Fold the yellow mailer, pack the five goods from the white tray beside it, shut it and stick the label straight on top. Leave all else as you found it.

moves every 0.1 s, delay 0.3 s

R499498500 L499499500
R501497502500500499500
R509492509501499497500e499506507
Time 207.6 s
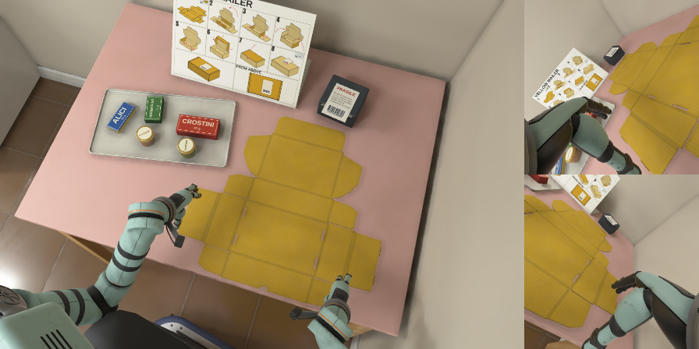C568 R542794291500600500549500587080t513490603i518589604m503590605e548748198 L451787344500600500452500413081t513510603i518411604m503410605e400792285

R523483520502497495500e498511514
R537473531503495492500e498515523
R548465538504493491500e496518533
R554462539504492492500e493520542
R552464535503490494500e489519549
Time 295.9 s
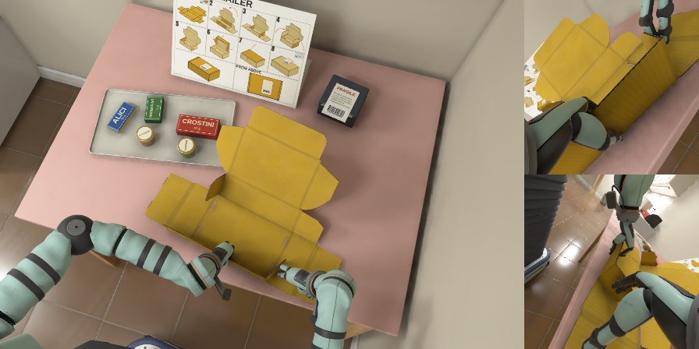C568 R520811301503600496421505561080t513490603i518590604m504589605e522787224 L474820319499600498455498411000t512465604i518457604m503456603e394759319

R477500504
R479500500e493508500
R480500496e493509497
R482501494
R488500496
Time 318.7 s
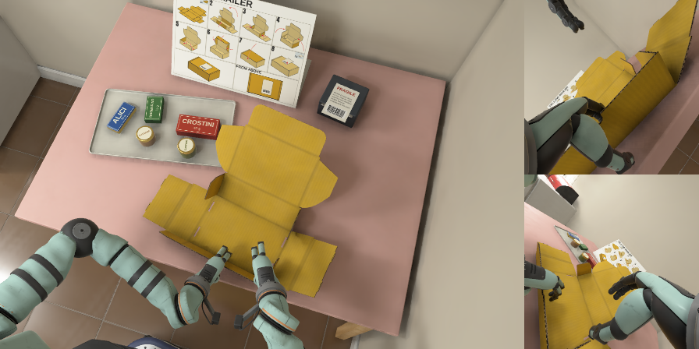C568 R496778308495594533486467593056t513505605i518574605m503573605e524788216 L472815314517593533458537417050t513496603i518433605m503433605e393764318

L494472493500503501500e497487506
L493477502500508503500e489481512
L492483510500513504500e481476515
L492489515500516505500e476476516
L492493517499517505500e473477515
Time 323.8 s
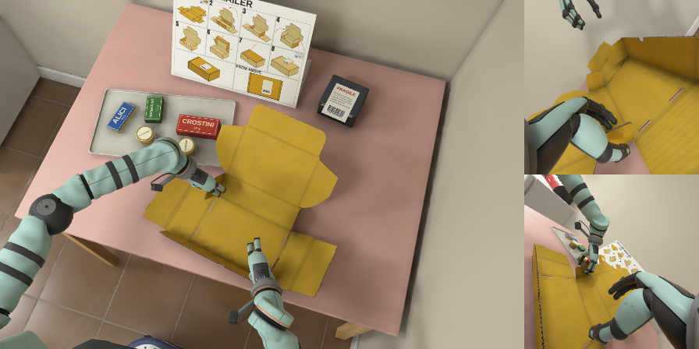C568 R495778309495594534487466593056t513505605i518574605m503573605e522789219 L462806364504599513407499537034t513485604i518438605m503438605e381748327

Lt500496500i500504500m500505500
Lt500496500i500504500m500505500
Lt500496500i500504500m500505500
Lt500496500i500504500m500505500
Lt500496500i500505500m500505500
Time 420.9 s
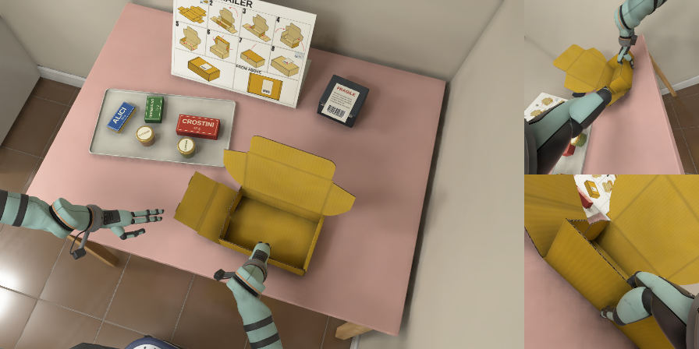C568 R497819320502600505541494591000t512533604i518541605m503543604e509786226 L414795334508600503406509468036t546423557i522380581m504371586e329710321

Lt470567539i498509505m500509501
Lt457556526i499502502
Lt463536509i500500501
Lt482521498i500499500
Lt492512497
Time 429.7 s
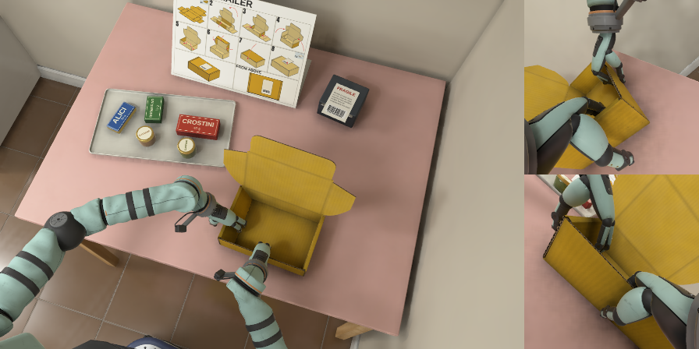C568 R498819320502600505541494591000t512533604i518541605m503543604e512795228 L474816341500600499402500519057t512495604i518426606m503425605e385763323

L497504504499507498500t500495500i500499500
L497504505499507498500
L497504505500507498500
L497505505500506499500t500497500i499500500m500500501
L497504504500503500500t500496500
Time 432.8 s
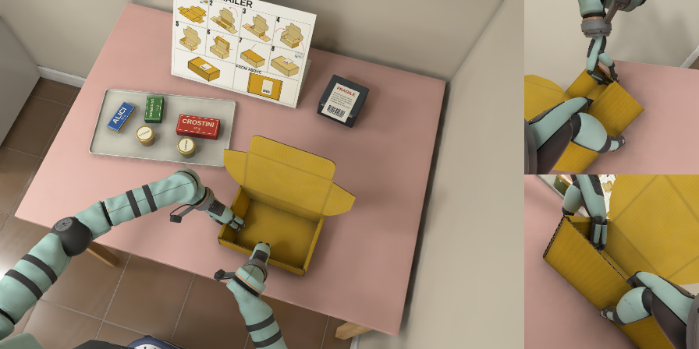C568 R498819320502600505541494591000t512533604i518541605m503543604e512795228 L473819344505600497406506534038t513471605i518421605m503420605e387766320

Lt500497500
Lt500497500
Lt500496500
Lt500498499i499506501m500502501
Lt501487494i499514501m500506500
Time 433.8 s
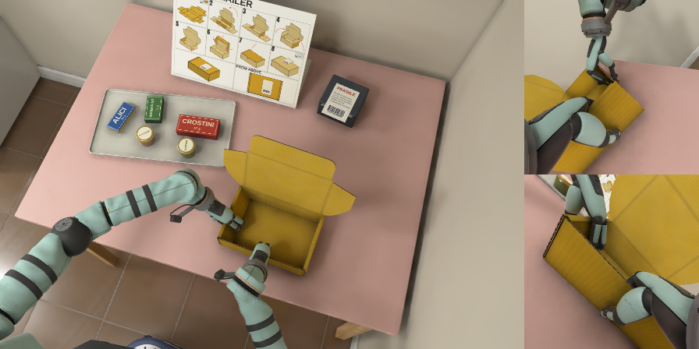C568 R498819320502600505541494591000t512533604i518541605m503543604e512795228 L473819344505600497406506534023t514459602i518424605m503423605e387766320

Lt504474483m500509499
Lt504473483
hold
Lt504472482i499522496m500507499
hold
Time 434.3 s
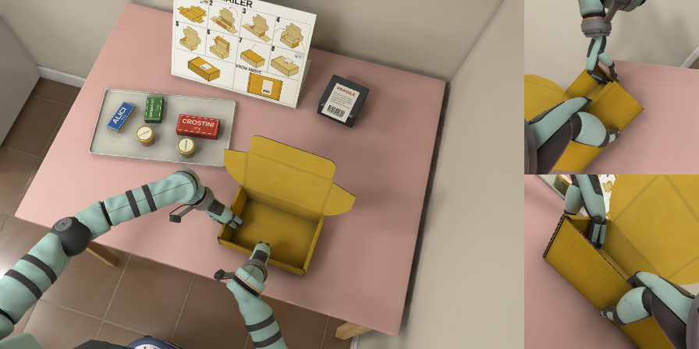C568 R498819320502600505541494591000t512533604i518541605m503543604e512795228 L472819344505600497406506534014t514458601i518431605m503430605e387766320

hold
hold
hold
hold
hold
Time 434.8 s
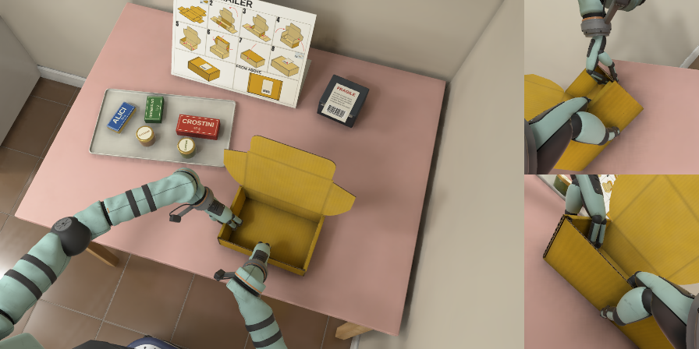C568 R498819320502600505541494591000t512533604i518541605m503543604e512795228 L472819344505600498406505534011t513457602i517434605m503432605e387766320

hold
hold
hold
hold
hold
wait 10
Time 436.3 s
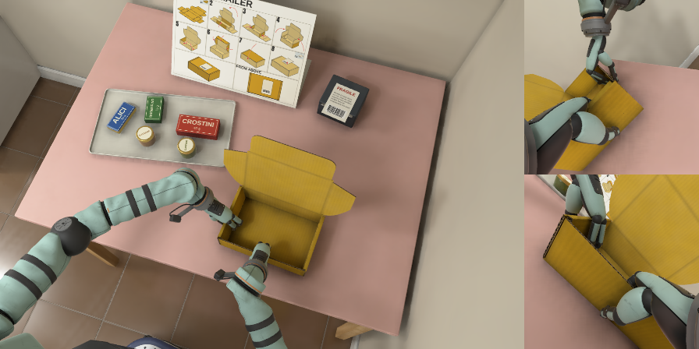C568 R498819320502600505541494591000t512533604i518541605m503543604e512795228 L472819344504600498406505534010t513456602i517434605m503433605e387766320

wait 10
Lt503474482i500518496
hold
hold
L499501500
L497501501
L495501502t503470483i499521495m500507499
L494501503
hold
hold
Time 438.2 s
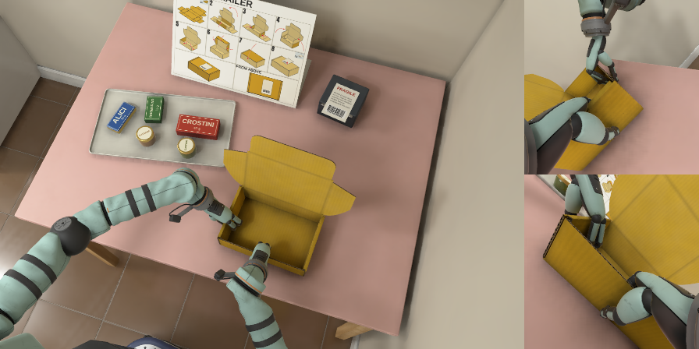C568 R498819320502600505541494591000t512533604i518541605m503543604e512795228 L472819344504600498406505534009t513456602i518434605m503433605e387766320

hold
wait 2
L496503502
L496506502
L496509502
L496511502
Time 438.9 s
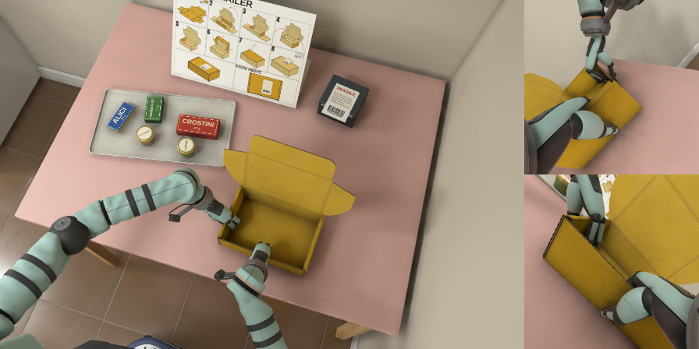C568 R498819320502600506541494591000t512533604i518541605m503543604e512795229 L471819344503600498406503534006t513453602i518436605m503434605e387765321

L496512502t505471480i499521494m501507498
R501508499 L496513502
L496514503
hold
hold
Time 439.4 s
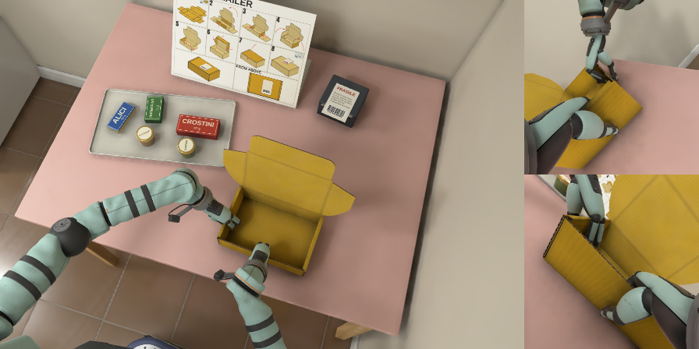C568 R497819320502600506541494591000t512533604i518542605m503543604e512795229 L471819344504600498406504534006t513454603i517436605m503435605e387766320

hold
L496515502
hold
hold
Lt504473483i500518496m500505499
Lt503477487i500515497m500504499
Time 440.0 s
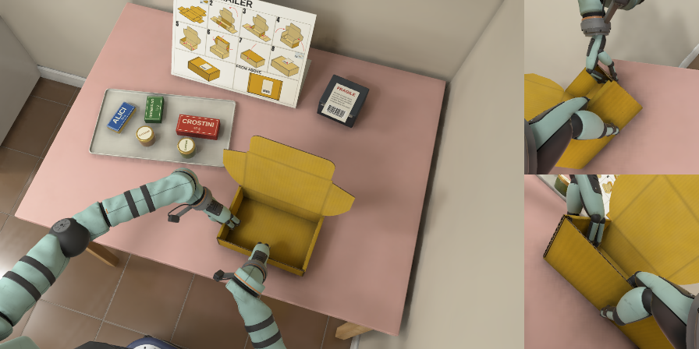C568 R497819320502600506541494591000t513533604i518542605m503543604e512795229 L471819344504600498406505534006t513454603i517436605m504435604e387766320

L497515503t503480489i500513497m500502499
Lt502483491i499511498
Lt502484492i499510499m500501500
Lt502485493i499509499
Lt501486493m500501500
L497516502t501487494i500508499
Lm500500499
hold
Lt501487494
hold
Li499507499m500500501
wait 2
L497513503t503479488i500513497m500504499
L497509503t505470481i500520495m500507498
L497507503499500499500t505470480i499521494m500507498
L497506502499500497500
L497505502499500497500
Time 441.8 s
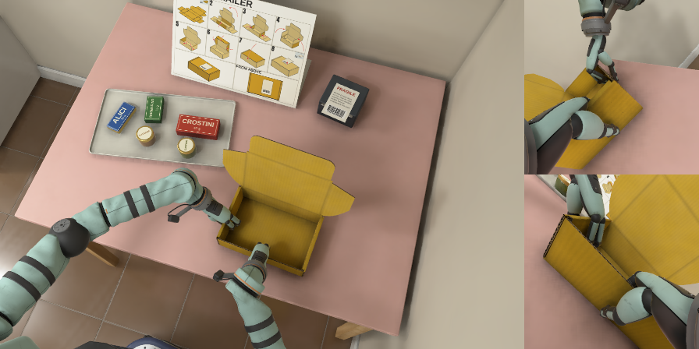C568 R497819320502600506541494591000t513533604i518542605m503543604e512795229 L471819344504600498406505534006t513455603i518436605m504435604e387766320

L497505502498500497500
L497504502498500496500
L497504502498500495500
L497504502498500494500
hold
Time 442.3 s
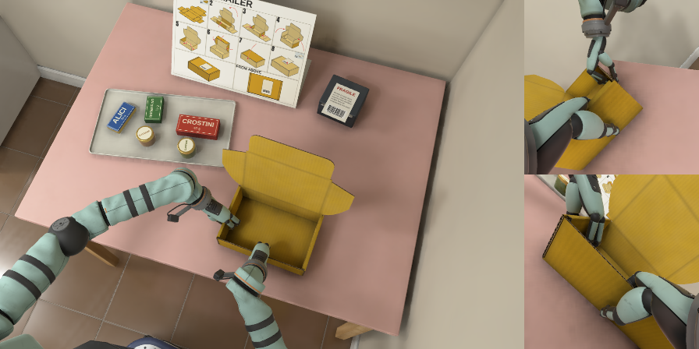C568 R497819320502600506541494591000t513533604i518542605m503543604e512795229 L471819344506600497406506534005t513455603i517437605m504436604e386767321

L496504502498500495500
Lt505469479i500518495m500504499
hold
hold
hold
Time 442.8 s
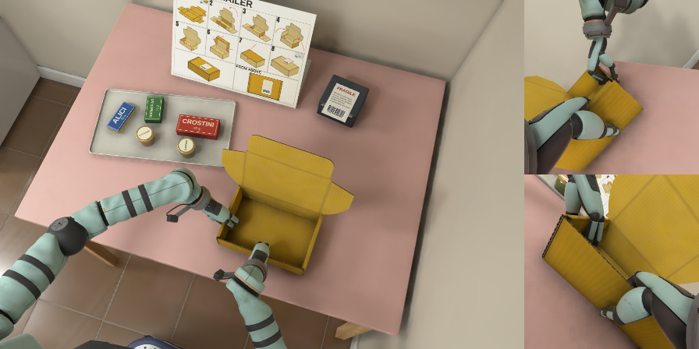C568 R497819320502600506541494591000t513533604i518542605m503543604e512795229 L471819344508600497406508534005t514456603i518438605m504437604e385767321

hold
L497506502
L497508502
L497511502
R502508498498500500500 L497513502
L496514502
hold
R503508499 L496515502
hold
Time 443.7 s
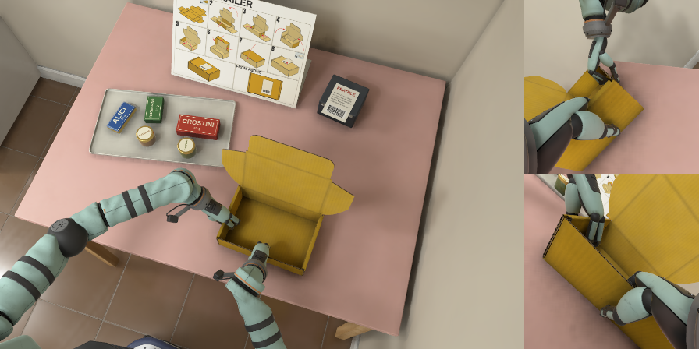C568 R497819320502600505540494591000t513534604i518542605m503544604e512795229 L471819344509600497406509533005t514456603i518439605m504438604e385767320

hold
hold
L497514502498501496500
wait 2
Lt504473484i499514497m500502500
L496515502t503476487i499511498m500500499
Lt502479489i500509498m500499500
Lt502481490i500508498m500499500
Lt502482491i500507498m500499500
Lt502483492i500506499m500498500
L496516503t502484492i500505499
Lt502484493
L496515502t501485493
R503509500
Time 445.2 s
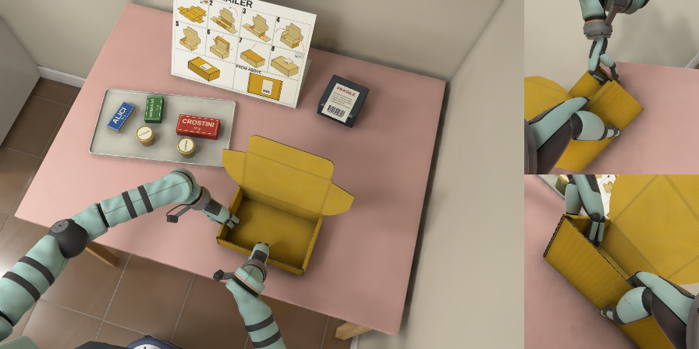C568 R497819320502600505540494591000t513534604i518542605m503543604e512795229 L472819344510599496406510534008t513457604i518439605m504435604e385768320

Li499504499
hold
hold
L501501502500500500500t501485494
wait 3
L501499500500500500500
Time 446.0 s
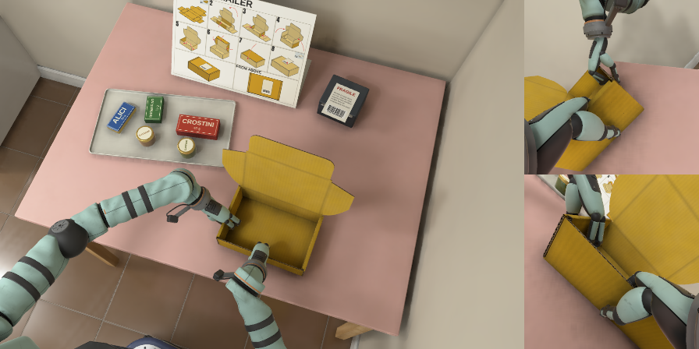C568 R497819320502600505540494591000t513533604i518542605m503543604e512795229 L471819344508600497406508533008t513457604i517438604m504435604e386767320

hold
L501500500
hold
hold
L501499500500500500500
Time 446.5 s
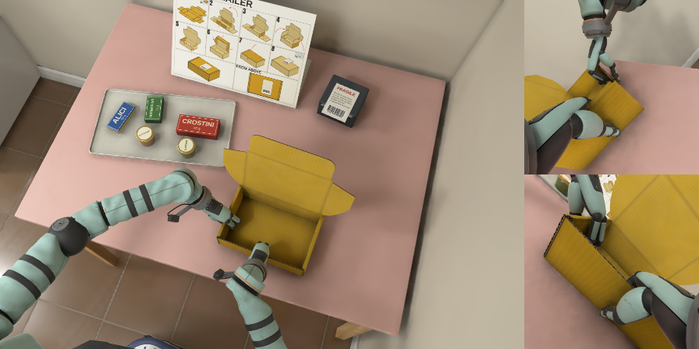C568 R497819320502600505540495591000t513533604i518542605m503543604e512795229 L472819345507600498406507534008t513457604i517438604m504435604e386767321

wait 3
Lt500492497i500504500
R502508498 Lt500499500i500501500
Lt500501500i500499500m500499500
Lt500501500i500498500m500498500
Lt500501500i500497500m500497500
Lt499502500i500497500m500497500
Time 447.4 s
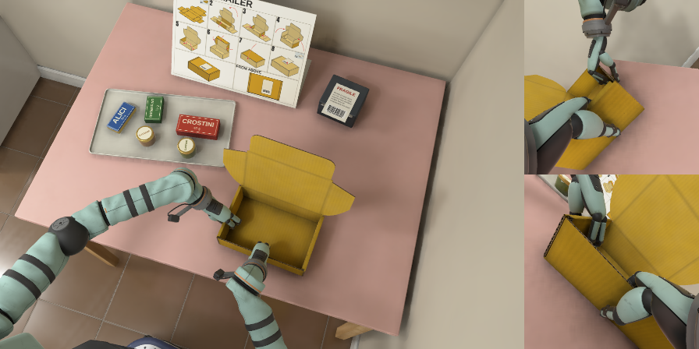C568 R497819320502600505540495591000t513533604i518542605m503543604e512795229 L472819345507600498406507534009t514458604i517437605m504435604e386767321

Lt499510500i500493500m500494500
Lt499516500i500492500m500495501
Lt499519500i500492500m500498501
Lm500501501
R502507498 Lt500508500m500503500
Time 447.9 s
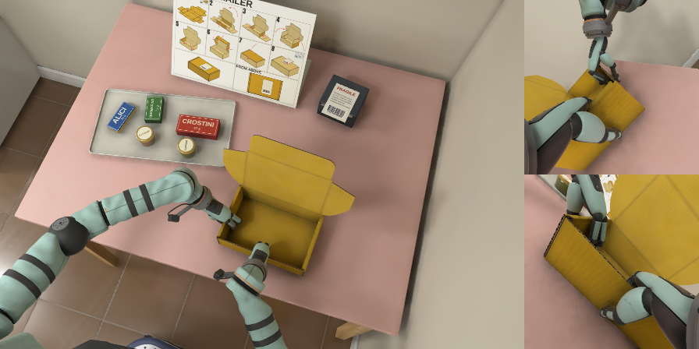C568 R497819320502600505540495591000t513533604i518542605m503543604e512795229 L472818345507600498406507534018t513462604i517433605m503431604e386767321

Li500499501m500504500
L500500499m500505500
Li500501501m500505500
Li500502500m500505500
Li500502500m500504500
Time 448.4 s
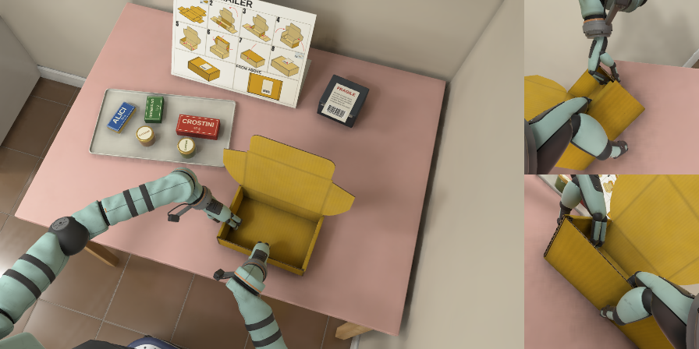C568 R497819320502600505540495591000t513533604i518542605m503543604e512795229 L472819345507600498406508534040t513480604i518424605m503430605e385767321

Li500502500m500504500
Li501502500m500504500
Lm500504500
Lm500504500
Li500501500m500504500
hold
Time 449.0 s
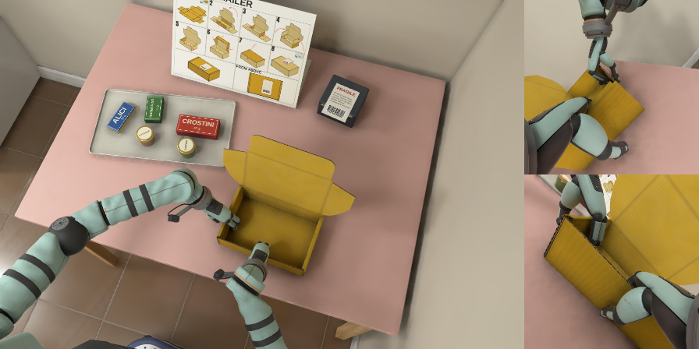C568 R497819320502600505540495591000t513533604i518542605m503543604e512795229 L472819345507600498406508534036t513481604i518427606m504438606e385767321

Lm500504499
Lm500505499
Li499500499
hold
hold
Li500499500m500505498
hold
Lm500506498
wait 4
Lm500506498
hold
Lm501507498
Li500502500
Li500503500
Li500504500
Li500504500
Li500504500
hold
L499505501500500501500m500507498
L499514501
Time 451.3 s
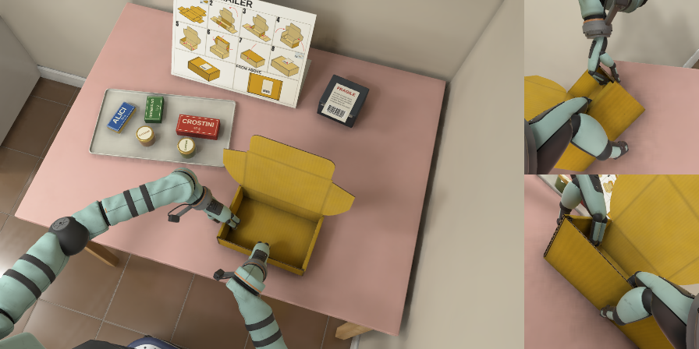C568 R497819320502600505540495591000t513533604i518542605m503543604e512795229 L472819344507600498406508534033t513481604i517431605m504440605e385767321

L500516500500501502500
L501516500501501503500m499506499
R503508499 L502516500
R503509500 Li500502501
L500515501500500504500i500503501m500504500
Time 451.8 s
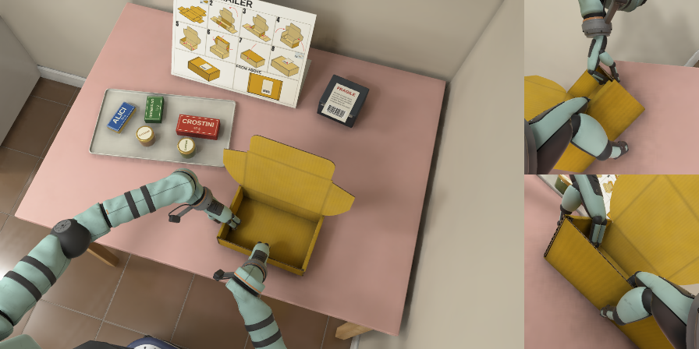C568 R497819320502600505541494591000t513534604i518542605m503543604e512795229 L473819344508600497406508534031t513481604i517434605m504441604e388767319

Li500504500m500503500
Li500505500
Li500502500m501504499
R502508500 Lt500495500i500506500m501501500
Li500506500
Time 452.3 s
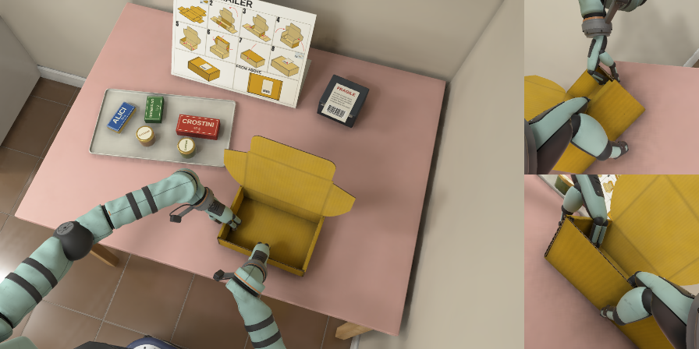C568 R497819319502600505541494591000t513534604i518542605m503543604e512795229 L473819344508600497407508535029t513481604i517437606m503442605e389767319

Lt500495500i500506500
Lt500496500i500501500m500501500
Lt500496500
Lt500496500
Lt500496500i500501499
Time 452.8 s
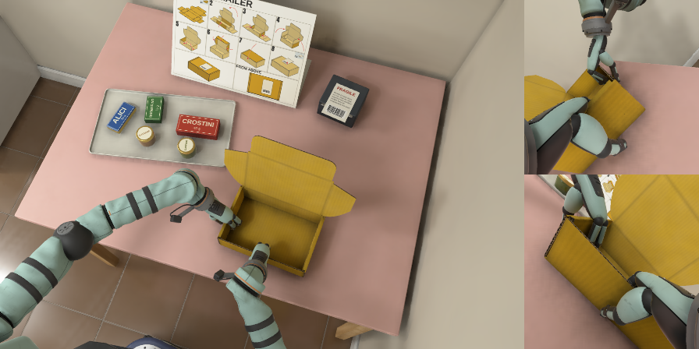C568 R497819319502600505541494591000t512534604i518542605m503543604e512795229 L473819344508600497407508535022t513476604i517442606m504442606e389767319

Lt500496500
Lt500496500
Lt500496500
Lt500496500i500501500
Lt500496500
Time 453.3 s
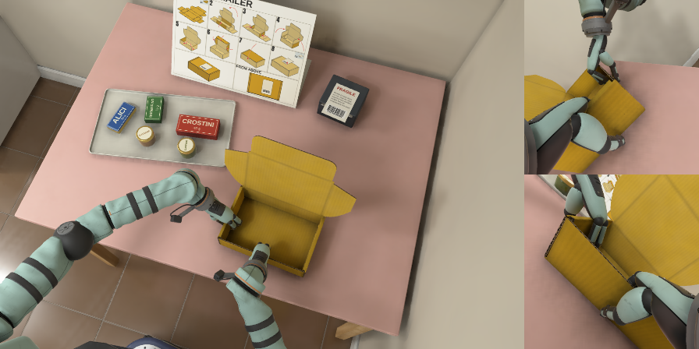C568 R497819319502600505541494591000t512533604i518542605m503543604e512795229 L473819344507600497407508535017t513471605i518441605m504441606e389767319

Lt500496500
Lt500492497i500507499m500505499
Lt502481491i500515496m500509497
Lt504472482i499522491m500513495
Lt504472481i499523490m500513494
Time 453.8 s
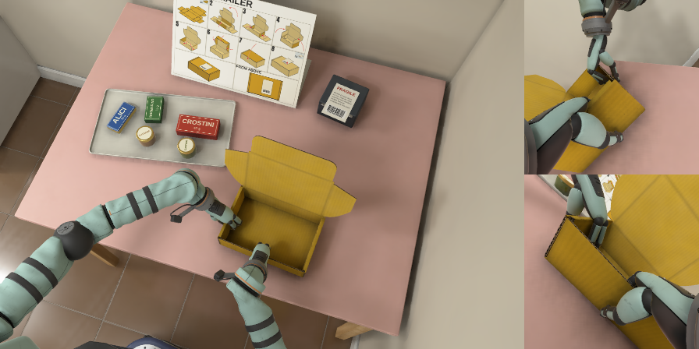C568 R497819319502600505541494591000t512533604i518542605m503543604e512795229 L473819344507600497407508535011t513465605i518441606m504441606e389767319

Lt504472481i499524490m500514494
L498515501501500503500
hold
Li503522491m501512495
hold
hold
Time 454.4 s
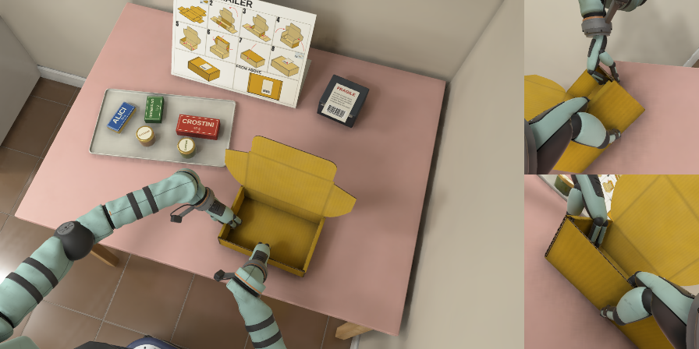C568 R497819319502600505541494591000t512533604i518542605m503543604e512795229 L473819344507600497407508535003t512460602i514445604m503444605e389767319

hold
hold
hold
hold
L501501501500500500500
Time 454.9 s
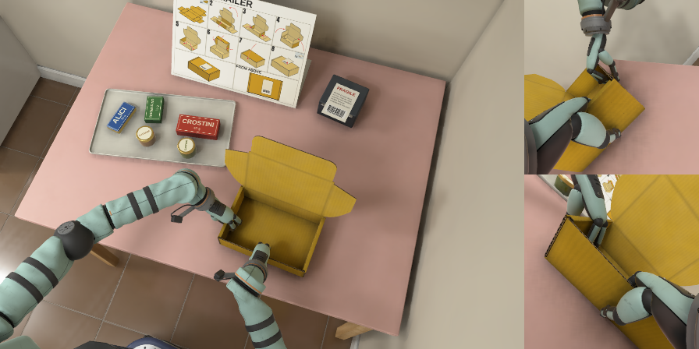C568 R497819319502600505541495591000t512533604i518542605m503543604e512795229 L474820344507600498406507534003t513460602i522445605m503444605e389767319

hold
hold
hold
L500499500500500500500
hold
hold
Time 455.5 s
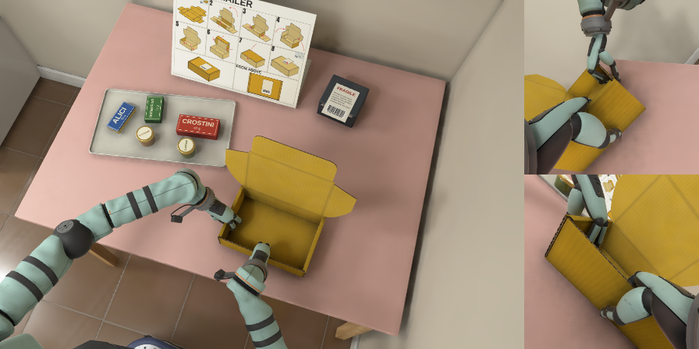C568 R497819320502600505541495591000t512533604i518542605m503543604e512795229 L474820345508600499406508534003t514461603i522446605m504444605e388767319

hold
Lt503474484i495520492m500511496
Lt501487494i497508497m500505498
Lt500501500i500499500m500499500
hold
Lt500501500i501499500m500499500
Lt500501500i501499500m500498500
Lt500503500i501497500m500496500
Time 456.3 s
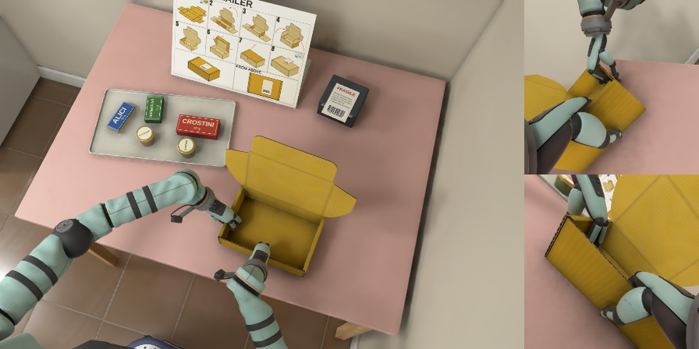C568 R497819320502600505541495591000t512533604i518542605m503543604e512795229 L474819345508600499406508534005t514462603i522444605m503443605e388767319

Lt499519501i500490500m500491500
Lt499519501i497490500m500492500
Lt499516501i496494500m500496500
Li496499500m500501500
Li497502500m500503500
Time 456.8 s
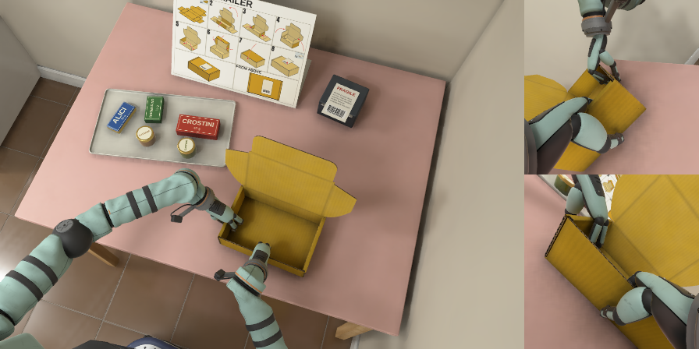C568 R497819320502600505541495591000t512533604i518542605m503543604e512795229 L474819345508600499406508534024t514473604i523437605m503436605e388767319

Li498504500
Li499503500
hold
hold
R500507499
